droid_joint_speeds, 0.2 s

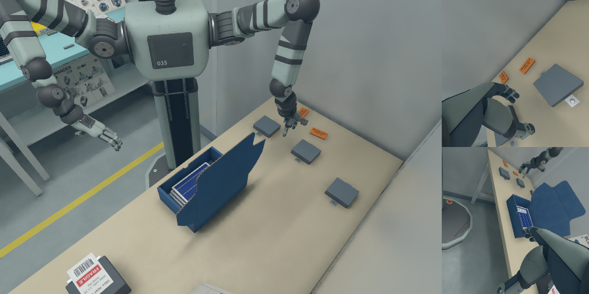R joints 169 43 -14 135 9 -22 -99, 336 -273 1000, -4 -14 -99, 35 93 -14, 81, tips 13 -31 89, 18 110 89, 3 111 91, -11 111 88. L joints 133 30 0 124 47 -11 105, 310 405 900, 13 -10 -99, 67 -73 16, 53, tips 12 -7 105, 20 -73 105, 5 -73 105, -8 -34 55. Torso joints 774. Base. Camera 1018 -18 1710, -63 14 -76, 20 98 2

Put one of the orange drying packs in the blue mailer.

[0.00, 0.00, 0.00, 0.00, 0.00, 0.00, 0.00, 0.00, 0.000, 0.000, 0.000, 0.000, 0.000, 0.000, 0.000, 0.000, 0.000, 0.000, 0.000, 0.000, -0.08, 0.28, -0.54, -0.50, -0.06, -0.03, -0.62, 0.29, 0.000, 0.006, 0.000, 0.000, -0.005, 0.000, 0.000, -0.005, 0.000, 0.000, 0.000, 0.000, 0.000, 0.000, 0.000, 0.00]
